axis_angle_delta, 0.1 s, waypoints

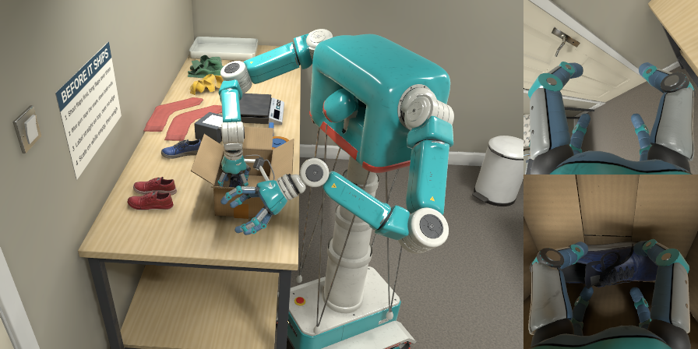R 426 -127 52, -5 -8 -100, 95 29 -7, 82, tips 0 -45 123, 46 0 123, 0 50 123, -46 0 123. L 574 284 266, 86 -17 -48, -24 -97 -9, 92, tips 0 53 123, 52 0 123, 0 -53 123, -53 0 123. Base. Camera 892 1138 997, -34 -76 -56, -92 40 1

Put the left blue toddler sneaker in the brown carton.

right position: -0.1 0.0 6.7; rotation: -0.79 0.60 0.15 0.1; gripper: 8.1; thumb: 0.0 -0.1 0.0; index: 0.0 0.0 0.0; middle: 0.0 -0.3 0.0; ring: 0.0 0.0 0.0
left position: 0.0 0.0 0.0; gripper: 9.2; thumb: 0.0 0.0 0.0; index: 0.1 0.0 0.0; middle: 0.0 -0.1 0.0; ring: -0.1 0.0 0.0
base: -0.1 0.0 0.0
